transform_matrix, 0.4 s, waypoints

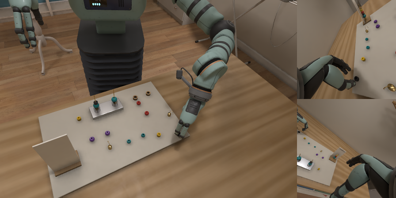R 435 -169 1135, 0 0 -100, 100 0 0, 81, tips 13 -10 103, 18 89 104, 3 90 105. L 606 215 903, 0 0 -100, -86 50 0, 25, tips 12 -21 105, 20 -58 106, 6 -59 105. Camera 895 31 1401, -63 14 -76, 13 99 8
right matrix: 0.000 1.000 -0.003 0.435 1.000 0.000 0.000 -0.169 0.000 -0.003 -1.000 1.135; gripper: 0.081; thumb: 0.013 -0.010 0.103; index: 0.018 0.089 0.104; middle: 0.003 0.090 0.105
left matrix: -0.502 -0.865 -0.001 0.606 -0.865 0.502 -0.003 0.215 0.003 -0.001 -1.000 0.903; gripper: 0.025; thumb: 0.012 -0.021 0.105; index: 0.020 -0.058 0.106; middle: 0.006 -0.059 0.105

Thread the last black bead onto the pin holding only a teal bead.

left matrix: -0.502 -0.865 -0.001 0.606 -0.865 0.502 -0.003 0.213 0.003 0.000 -1.000 0.893; gripper: 0.017; thumb: 0.013 -0.027 0.104; index: 0.019 -0.054 0.105; middle: 0.006 -0.056 0.105
